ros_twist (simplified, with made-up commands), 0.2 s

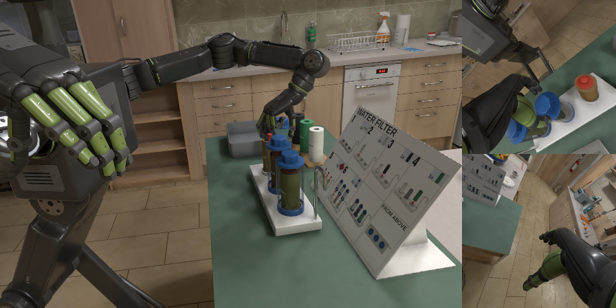R 309 -383 462, 0 0 -100, 100 0 0, 96, tips 15 -12 123, 21 106 124, 4 106 125, -13 107 122, -28 104 102. L 473 272 220, 1 -1 -100, 97 23 1, 59, tips 15 -10 125, 23 -83 125, 7 -83 125, -10 -40 66, -21 -39 59. Base. Camera 543 -652 595, -21 88 -42, 98 19 -9

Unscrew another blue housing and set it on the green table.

right_twist: {linear: {x: 0.000, y: 0.000, z: 0.000}, angular: {x: 0.00, y: 0.00, z: 0.00}}
right_gripper: {position: 0.096}
right_thumb: {thumb_x: 0.000, thumb_y: 0.000, thumb_z: 0.000}
right_index: {index_x: 0.000, index_y: 0.000, index_z: 0.000}
right_middle: {middle_x: 0.000, middle_y: 0.000, middle_z: 0.000}
right_ring: {ring_x: 0.000, ring_y: 0.000, ring_z: 0.000}
right_little: {little_x: 0.000, little_y: 0.000, little_z: 0.000}
left_twist: {linear: {x: 0.000, y: 0.000, z: -0.046}, angular: {x: 0.00, y: 0.00, z: 0.00}}
left_gripper: {position: 0.058}
left_thumb: {thumb_x: 0.000, thumb_y: 0.000, thumb_z: 0.000}
left_index: {index_x: 0.000, index_y: 0.000, index_z: 0.000}
left_middle: {middle_x: 0.000, middle_y: 0.000, middle_z: 0.000}
left_ring: {ring_x: 0.000, ring_y: 0.000, ring_z: 0.000}
left_little: {little_x: 0.000, little_y: 0.000, little_z: 0.000}
cmd_vel: {linear: {x: 0.000, y: 0.000}, angular: {z: 0.00}}
